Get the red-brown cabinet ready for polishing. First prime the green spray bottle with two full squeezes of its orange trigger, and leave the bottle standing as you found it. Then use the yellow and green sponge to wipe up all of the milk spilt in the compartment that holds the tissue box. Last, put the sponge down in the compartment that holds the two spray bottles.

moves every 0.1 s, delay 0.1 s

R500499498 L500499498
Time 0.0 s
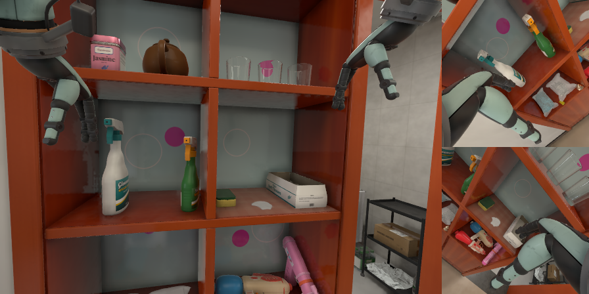C504 R557484331500600500483500598081t513490603i518589604m503590605e579503275 L441503321500600500517500402081t513510603i518411604m503411605e407507256 E490496

hold
R500499499 L499499499
Re507499502 Le497498501
R499499498e512497501 L500500499e494495500
Re513496501 Le494494499
R500500498e513497501 Le494494499
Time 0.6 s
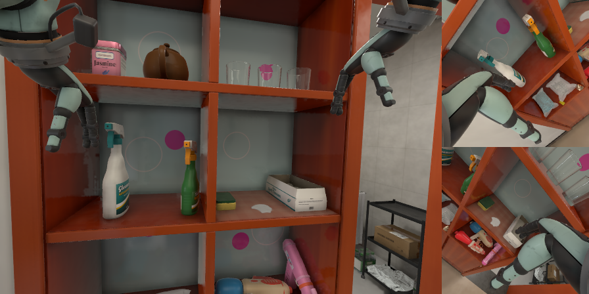C503 R557487333500600500483500598081t513490603i518589604m503590605e582504276 L441506323500600500517500402081t513510603i518411604m503411605e405508257 E490496

Re514495500 Le493492499
Re515494500 Le492491499
Re515494500 Le492490498
R500500499e515493499 Le492490498
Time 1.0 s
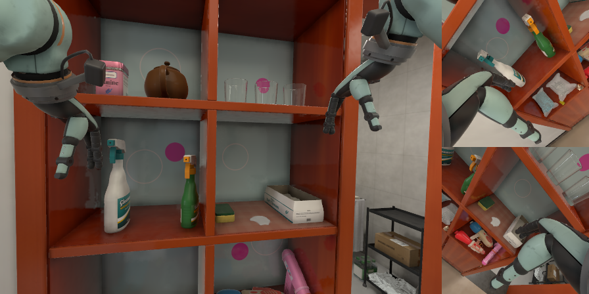C501 R556495337500600500483500599081t513490603i518589604m503590605e588510280 L440514327500600500517500402081t513510603i518411604m503411605e401512260 E490496

Re514492498 Le492489498
Re513491498 Le492489498
Re512491498 Le493489499
Re511491498 Le493489499
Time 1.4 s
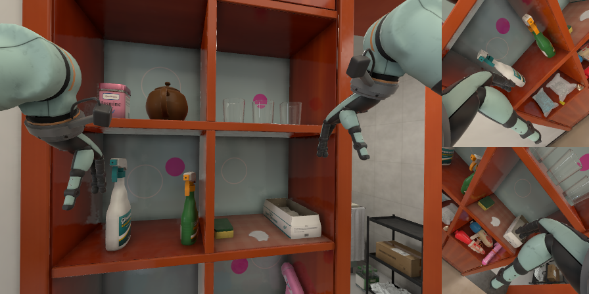C500 R555505341500600500483500598081t513490603i518589604m503590605e593516283 L440524331500600500518500402081t513510603i518411604m503411605e397517263 E490496

Re511490497 Le493489499
Re511489497 Le493488498
R500498498e511489497 L499499498e494488498
Re509489497 Le494489499
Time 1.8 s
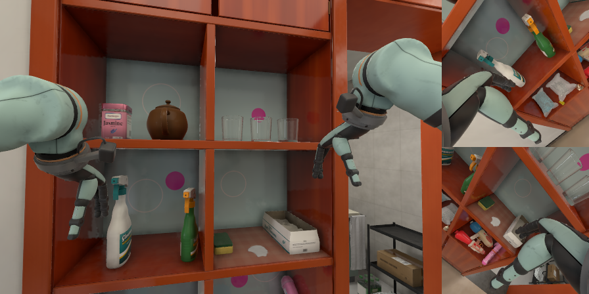C498 R555515345500600500483500598081t513490603i518589604m503590605e598521285 L439534335500600500518500402081t513510603i518411604m503411605e393521265 E490496

Re508491498 L500498498e495490500
Re506492498 Le497492500
R499498499e504493498 Le497494500
Re503495499 Le498495500
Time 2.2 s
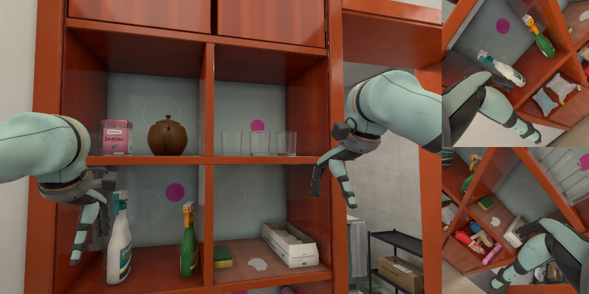C497 R554523347500600500483500598081t513490603i518589604m503590605e601525286 L438542337500600500518500402081t513510603i518411604m503411605e390525267 E490496

hold
R500497498e501498500 L499498498e499498500
R500497498
hold
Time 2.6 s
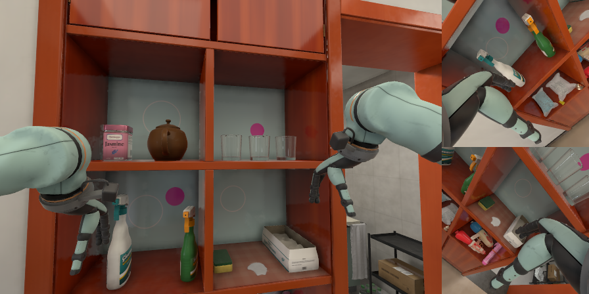C497 R554526348500600500483500598081t513490603i518589604m503590605e602527286 L438545338500600500518500402081t513510603i518411604m503411605e390526268 E490496

hold
hold
hold
E500512
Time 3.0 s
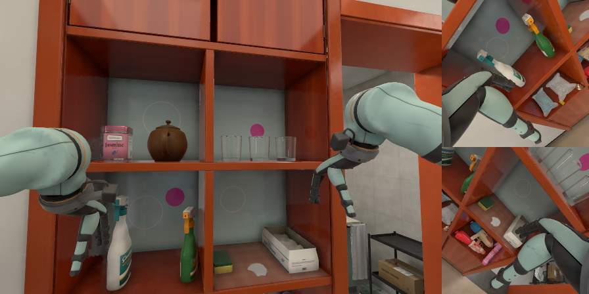C497 R554526348500600500483500598081t513490603i518589604m503590605e603527286 L438545338500600500518500402081t513510603i518411604m503411605e389526268 E490496

E500538
E500568
E500587
E500584
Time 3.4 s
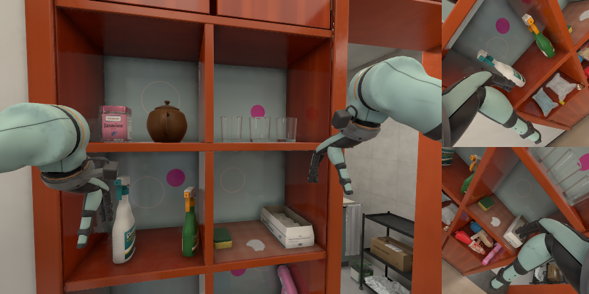C505 R554523347500600500483500598081t513490603i518589604m503590605e602524285 L438542337500600500518500402081t513510603i518411604m503411605e389523267 E490504

E500561
hold
hold
hold
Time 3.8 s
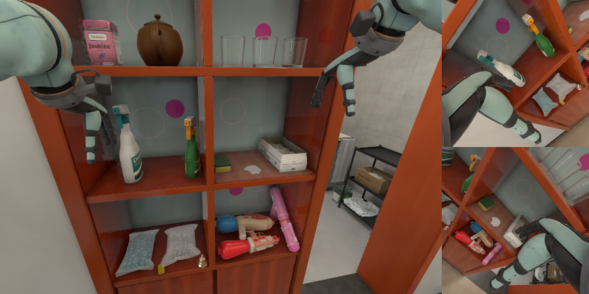C522 R554516347500600500483500598081t513490603i518589604m503590605e602517285 L438535336500600500518500402081t513510603i518411604m503411605e389516266 E490521

hold
hold
hold
hold
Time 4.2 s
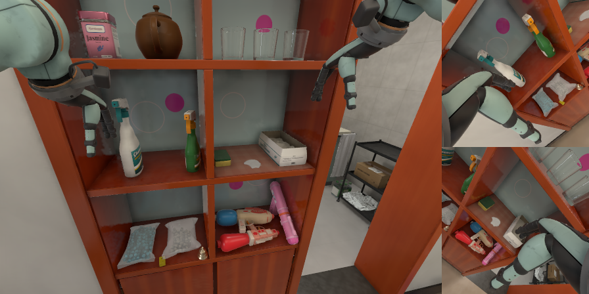C523 R554516347500600500483500598081t513490603i518589604m503590605e602516285 L438535336500600500518500402081t513510603i518411604m503411605e389516266 E490522

Lt500502499i500498499
Lt500507497i500491496m500495498
Lt498514492i500485491m500487492
Lt500517489i500483489m500485490
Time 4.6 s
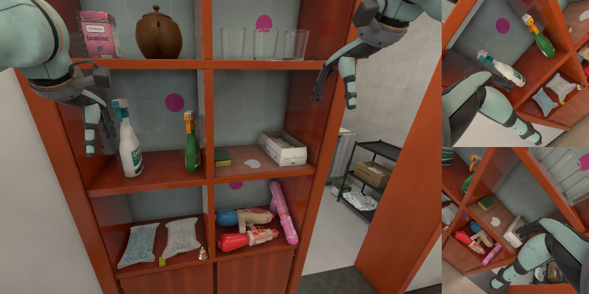C523 R554516347500600500483500598081t513490603i518589604m503590605e602516285 L438535336500600500518500402081t513513602i518410604m503409605e389516266 E490522

Lt498514490i500486489m500485489
Lt499508492i500490491
Li500494493m500494495
hold
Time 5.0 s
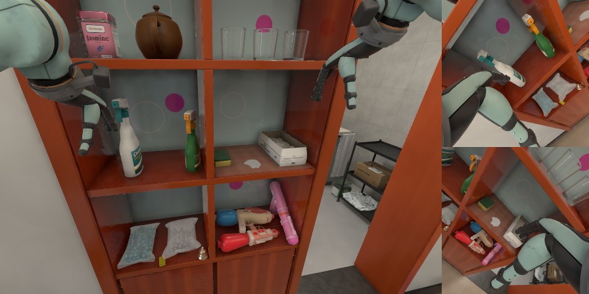C523 R554516347500600500483500598081t513490603i518589604m503590605e602516285 L438535336500600500518500402081t511530591i518392594m503392593e389516266 E490522

Lt502500500i500503501m500501501
L500499503501499497500t502494505i500513509m500508506
L502501509503499494500t502489509i500512509m500512509
L503504515504498490500t501489508i500512508m500512508
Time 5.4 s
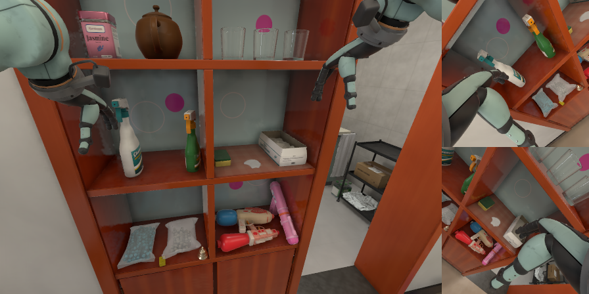C523 R554516347500600500483500598081t513490603i518589604m503590605e602516285 L438535337502600500518500402081t512530590i518395594m503392593e389516267 E490522

L503506520505497486500t500492506i500511507m500512508
L504507523506497484500i500511506m500512506
L505507524507497483500t500496502i500513504m500512504
L506507525507496483500t500495503m500512502
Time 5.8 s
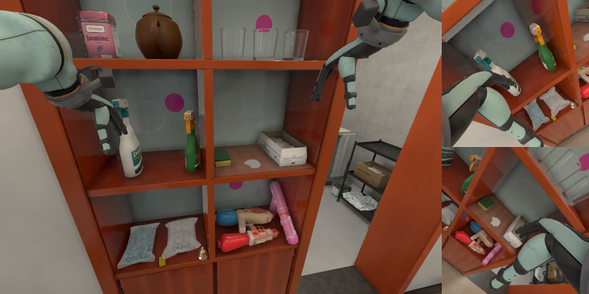C523 R554516347500600500483500598081t513490603i518589604m503590605e602516285 L441537346521597508522503403081t513518599i518409603m503407604e388522270 E490522

L506507524507496483500t500493503i500504500m500506500
L505508524507497483500t500493503i500502500m500504500
L505508524507497483500t500489503
L506508524507496483500t500495501i500504500m500502500
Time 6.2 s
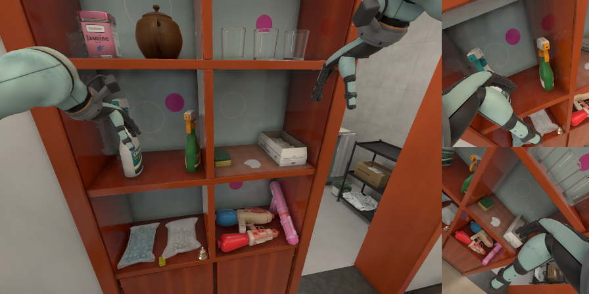C523 R554516347500600500483500598081t513490603i518589604m503590605e602516284 L445541358545588518528506404080t513511603i518418605m503418605e387530273 E490522

L506508524507496484500t500499500i501500500m500501500
L506508524507497483500t500493501i500502500m500502500
L506508525507497483500t500496500i500498500m500500501
L506508525507496483500i500499500m500499500
